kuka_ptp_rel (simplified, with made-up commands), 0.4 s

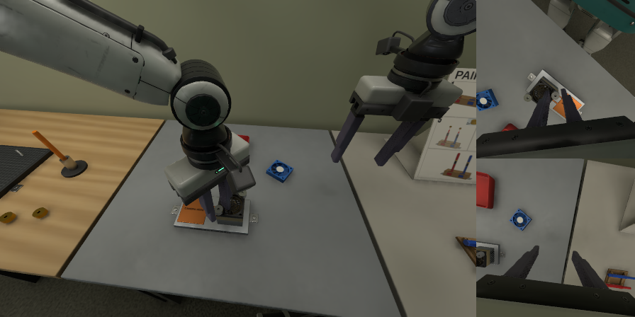R joints 110 62 -91 110 105 -102 61, 408 -292 147, 0 0 -100, -18 -98 0, 84. L joints 134 9 -123 113 127 -57 117, 344 22 75, 0 0 -100, -61 79 0, 29. Torso joints 259. Base. Head -4 46. Camera 150 -6 429, 69 -5 -72, -7 -100 0

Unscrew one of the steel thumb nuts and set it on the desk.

R: PTP_REL {A1 0.10, A2 -0.12, A3 0.06, A4 -0.17, A5 0.10, A6 -0.13, A7 -0.01}
L: PTP_REL {A1 -7.08, A2 4.07, A3 7.11, A4 0.10, A5 -7.67, A6 -6.99, A7 -40.60}
SET_torso({t1 -1.0})
